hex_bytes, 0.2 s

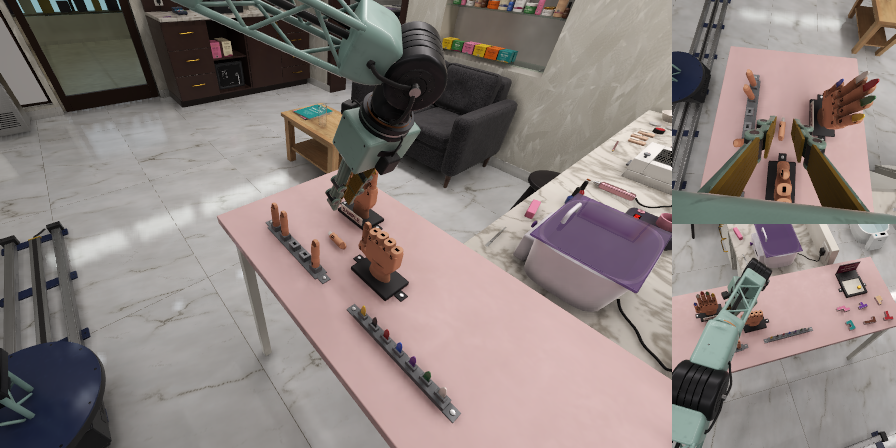R 29 416 582, -24 91 35, 82 0 57, 32. Camera 1395, 2 65 76, 100 -3 0

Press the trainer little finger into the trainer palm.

7C8800879800800800D19
